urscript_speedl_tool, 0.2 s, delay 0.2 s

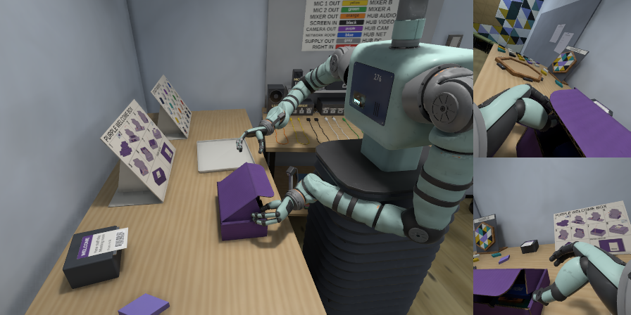R 43 436 851, -13 51 -85, -99 -15 6, 58, tips 12 4 105, 18 74 105, 3 74 105. L 44 508 580, -97 24 6, 7 0 100, 0, tips 13 -34 104, 17 -44 106, 4 -45 105. Base. Camera 590, -1 48 88, 100 2 0

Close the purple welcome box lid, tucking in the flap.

speedl(in_tool([0.150, 0.053, 0.061, 0.30, -1.08, -0.33]), a=5) # right
rq_move(73) # right
set_thumb([0.000, 0.000, 0.000]) # right
set_index([0.000, 0.000, 0.000]) # right
set_middle([0.000, 0.000, 0.000]) # right
speedl(in_tool([0.000, 0.000, 0.002, 0.00, 0.00, 0.00]), a=5) # left
rq_move(255) # left
set_thumb([0.000, 0.000, 0.000]) # left
set_index([0.000, 0.000, 0.000]) # left
set_middle([0.000, 0.000, 0.000]) # left
set_base([0.000, 0.000, 0.00])
